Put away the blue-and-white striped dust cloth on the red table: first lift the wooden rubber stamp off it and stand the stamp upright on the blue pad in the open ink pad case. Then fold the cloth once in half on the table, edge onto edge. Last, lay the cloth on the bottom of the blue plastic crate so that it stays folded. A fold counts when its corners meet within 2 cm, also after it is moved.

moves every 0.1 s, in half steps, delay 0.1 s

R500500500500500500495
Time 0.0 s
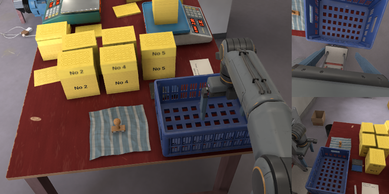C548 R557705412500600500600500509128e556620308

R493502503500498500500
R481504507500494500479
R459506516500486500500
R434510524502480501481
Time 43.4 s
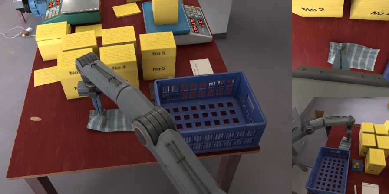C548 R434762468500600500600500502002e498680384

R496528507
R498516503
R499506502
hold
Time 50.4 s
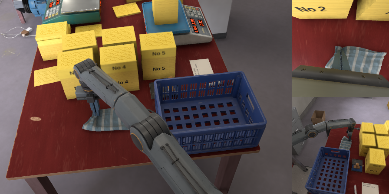C548 R430770471499600500600501501004e495692388

hold
R503506499500500500490
hold
hold
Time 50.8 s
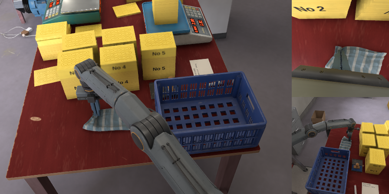C548 R431770471499600500600501501004e495691388

hold
R503496499
R506486499
R510462499
R514442497
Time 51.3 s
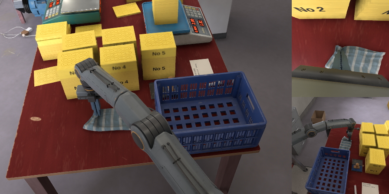C548 R431769471499600500600501501004e496690387

R519432496
R522438495
R519452496
R512472496
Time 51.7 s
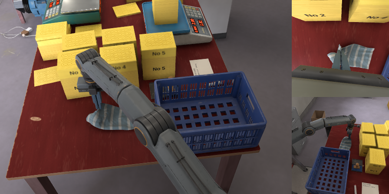C548 R435756470499600500600501501004e498682386

R506488499
hold
hold
hold
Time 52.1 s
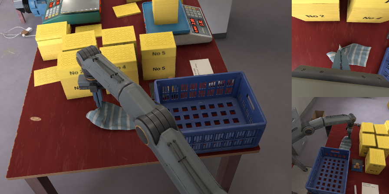C548 R436753470499600500600501501004e500680385

hold
R504488498
R512472496
R523444494
R534424491
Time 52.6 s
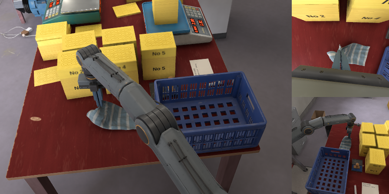C548 R437751470499600500600501501004e500678384

R541404488
R544398488498498499500
R547396485
R549398484
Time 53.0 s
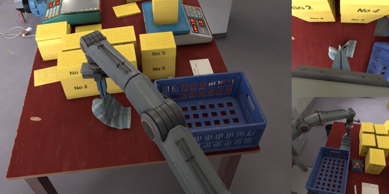C548 R445732468499600500600501502004e506668381

R546396480501498498500
R545398482
R546398480498498499500
R548400481498498499500
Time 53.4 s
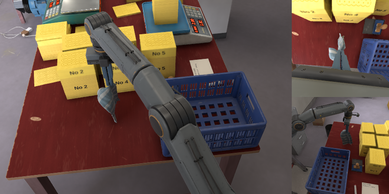C548 R454711464500600501600500503004e512658377

R549398479
R551400480500498500500
R559406479
R567414477498496499500e529482492
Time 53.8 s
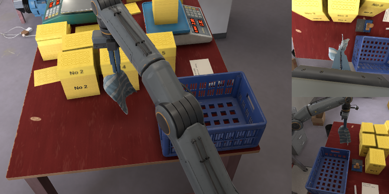C548 R465690461499600500600501504004e516654375

R578422474e538470482
R586434474498496499500e547458468
R595444471e557444451
R601460472500496500500e560440444
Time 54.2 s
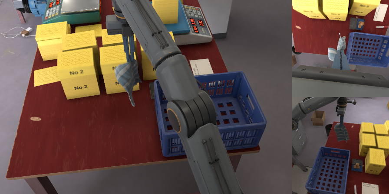C548 R480673456499600500600501506004e524647371

R607472471
R609480475501496498500
R610490481
R613500487499498497500
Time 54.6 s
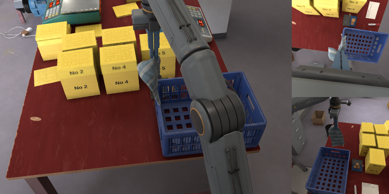C548 R502666450499600500600501509004e537635359

R613510494
R610520502
R609528508
R608532510
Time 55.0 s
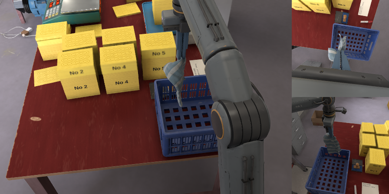C548 R525668449499600500600501510004e547630351

R607534512
R607534512501498498500
R608536513
R607534512
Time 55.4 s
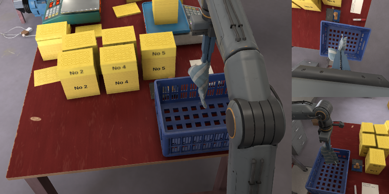C548 R548675451499600500599501510004e554628349

R604538512
R601542513
R592550512
R580556509
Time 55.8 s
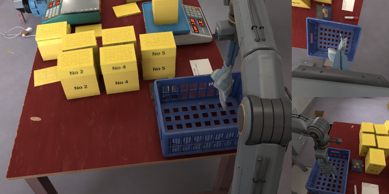C548 R572685454499600500599501511004e561629351

R558568506
R537576505
R517582504500500500500
R501582503
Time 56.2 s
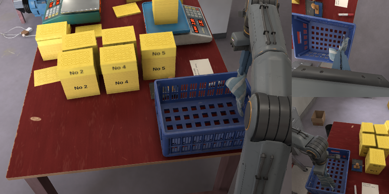C548 R583697456500600500599500511004e564630352

R473580502501500503500
R445576500501500503500
R431570501501500503500
R428570501500500504500
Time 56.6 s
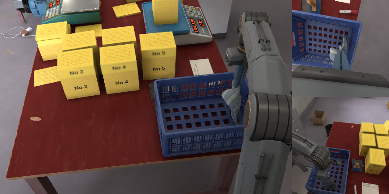C548 R578714456498600500599502510004e563630352

R428568501
R428570501501500506500
R426568500500500507500
R428568501
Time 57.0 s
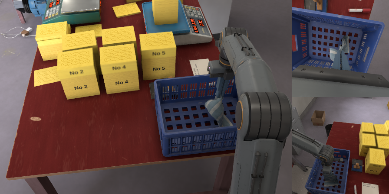C548 R563729456496600499599504510004e559631354

R428568501500500504500
R426568500501498506500
R428568501500500507500
R428570501
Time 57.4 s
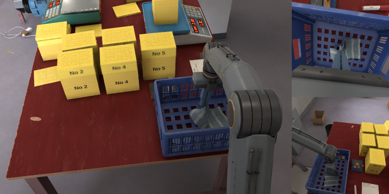C548 R548743456493600499599507510004e555633358

R432566499500500504500
R438560496
R458556499502500497500
R475552498502500489500
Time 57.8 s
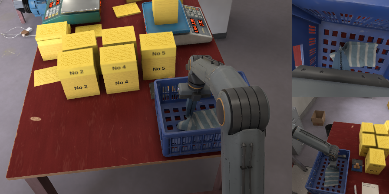C548 R534757455490600498599510510004e550636363

R494536498503500485500
R503520502503500488500
R506510502
R504504500499498497500
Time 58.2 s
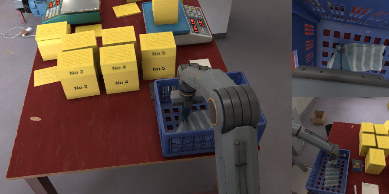C548 R531765455499600500599501510004e547638366

hold
hold
R500504500
R502510501
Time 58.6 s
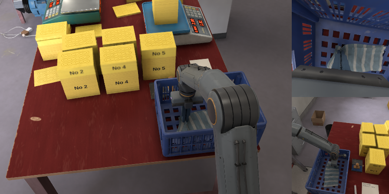C548 R532766455500600500599500511004e546638366

R504512500
R504508500500500500511
R498504499
R494504498500500500521
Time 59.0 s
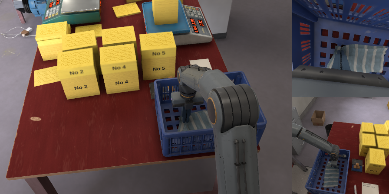C548 R532767455500600500599500511004e547639367

R492504497
R492504497500500500531
R489504498
R489504498498500499540
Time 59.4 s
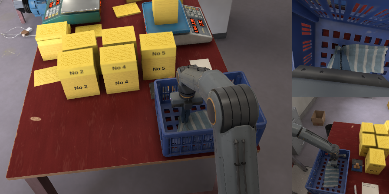C548 R531767455500600500599500510004e546639367

R491504499
R492504497
hold
hold
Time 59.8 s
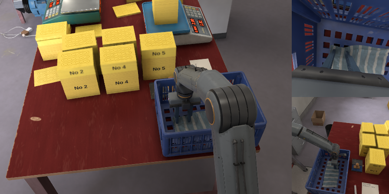C548 R529767455500600500599500510043e545639367

hold
R500502500
R501494498
R501480498
R504454498
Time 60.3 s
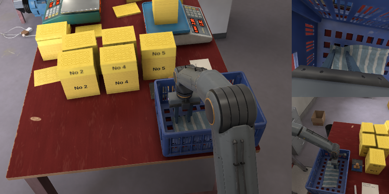C548 R529766455500600500599500510044e545639367

R507430500500500500507
R511412498
R514404497500500500516
R517400496
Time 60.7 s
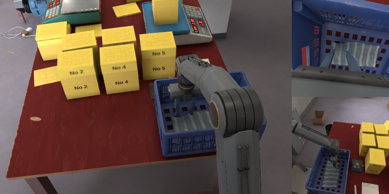C548 R530751454500600500599500511059e547635361

R519400496500500500510
R519400496
R520402494497500501508
R519412496
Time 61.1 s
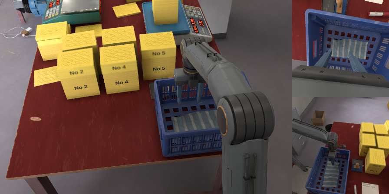C548 R534730454500600501599500511077e549631353

R517422496500500500500
R511444498
R506464499
R503486499
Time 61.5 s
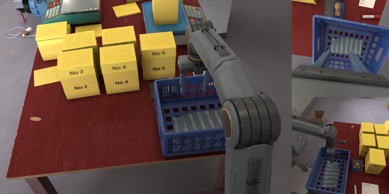C548 R537716453499600500599501511078e551629349

R500496500498500499503
hold
R500502500500500500500
hold
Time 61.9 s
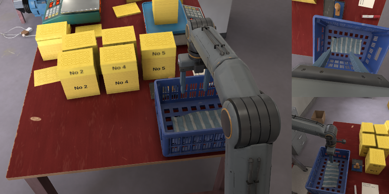C548 R537715453500600500599500511078e551629350

hold
hold
hold
hold
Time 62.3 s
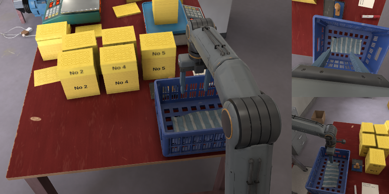C548 R538715453500600500599500511081e551629349

hold
hold
hold
hold
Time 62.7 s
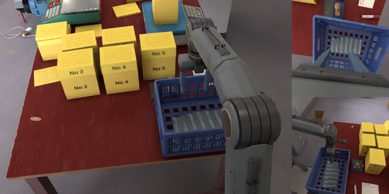C548 R538715453500600500599500511081e551629349

done
